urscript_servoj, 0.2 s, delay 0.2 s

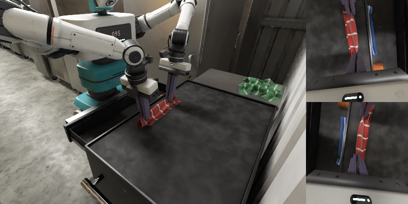R joints 120 39 -124 109 -65 61 -33, 430 -137 992, 0 20 -98, 100 0 0, 6. L joints 120 20 -123 103 -59 54 -24, 431 30 993, 0 -21 -98, -100 0 0, 4. Torso joints 401. Base. Camera 780 -538 1382, -52 67 -53, 79 61 0
servoj([2.0971, 0.6879, -2.1659, 1.9106, -1.1353, 1.0575, -0.5777]) # right
rq_move(243) # right
servoj([2.0966, 0.3556, -2.1466, 1.7922, -1.0350, 0.9450, -0.4256]) # left
rq_move(247) # left
set_torso([0.401])
set_base([0.000, 0.000, 0.0000])

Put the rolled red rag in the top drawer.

servoj([2.1560, 0.7342, -2.1546, 2.0219, -1.1279, 1.0805, -0.5013]) # right
rq_move(246) # right
servoj([2.1527, 0.3846, -2.1258, 1.8940, -1.0220, 0.9518, -0.3607]) # left
rq_move(244) # left
